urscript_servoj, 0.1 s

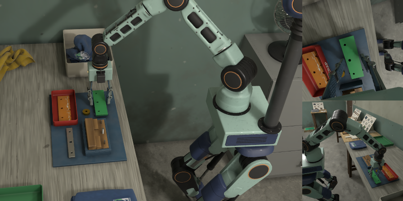R joints 43 49 30 92 -31 48 -93, 533 -203 43, -1 0 -100, -100 -6 1, 59. Torso joints 349. Base. Camera 627 1343 1365, -15 -75 -65, -99 13 8
servoj([0.7441, 0.8590, 0.5251, 1.5974, -0.5374, 0.8419, -1.6272])
rq_move(146)
set_torso([0.349])
set_base([0.000, 0.000, 0.0000])

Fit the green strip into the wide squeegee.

rq_move(179)
